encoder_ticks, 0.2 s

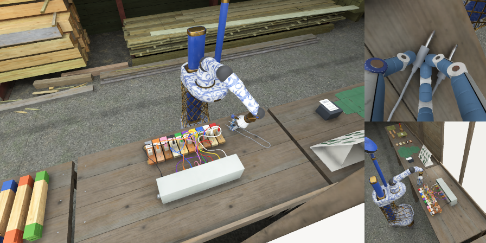R joints 9 62 38 87 136 -78 101, 468 56 14, -39 -32 -86, -56 83 -6, 9, tips 0 -25 148, 9 3 149, -3 3 146. Torso joints 579. Base. Camera 1155 -526 1092, -61 18 -77, 31 95 -3
2156,2754,2476,3039,3601,1165,3202,9,0,-25,148,9,3,149,-3,3,146,579,0,0,2048

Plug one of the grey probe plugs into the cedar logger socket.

2158,2759,2476,3039,3602,1168,3199,10,0,-9,140,-15,-9,132,14,-8,133,579,0,0,2048
